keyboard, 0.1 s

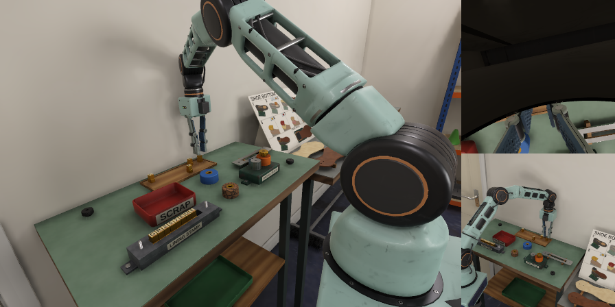R -126 278 792, 0 100 0, 62 0 79, 22. Base. Camera 343, -2 36 93, 100 5 0

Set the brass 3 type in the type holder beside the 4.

> f5
